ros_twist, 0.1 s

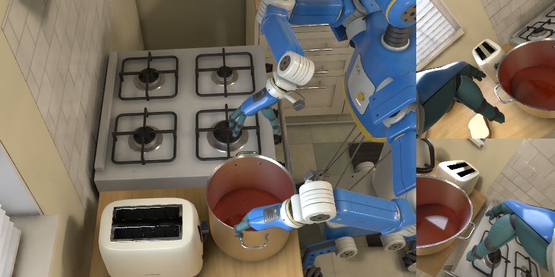R 508 207 276, 0 14 -99, 99 -13 -2, 96, tips 16 -10 123, 21 104 125, 4 104 125. L 547 508 276, -3 -14 -99, -99 13 1, 96, tips 15 10 123, 21 -104 125, 4 -104 125. Camera 711 1114 1454, -5 -61 -79, -99 14 -5

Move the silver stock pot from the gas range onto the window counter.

right_twist: {linear: {x: -0.028, y: -0.011, z: 0.041}, angular: {x: 0.00, y: 0.00, z: 0.00}}
right_gripper: {position: 0.096}
right_thumb: {thumb_x: 0.000, thumb_y: 0.000, thumb_z: 0.000}
right_index: {index_x: 0.000, index_y: 0.000, index_z: 0.000}
right_middle: {middle_x: 0.000, middle_y: 0.000, middle_z: 0.000}
left_twist: {linear: {x: -0.027, y: 0.018, z: 0.050}, angular: {x: 0.00, y: 0.00, z: 0.00}}
left_gripper: {position: 0.096}
left_thumb: {thumb_x: 0.000, thumb_y: 0.000, thumb_z: 0.000}
left_index: {index_x: 0.000, index_y: 0.000, index_z: 0.000}
left_middle: {middle_x: 0.000, middle_y: 0.000, middle_z: 0.000}
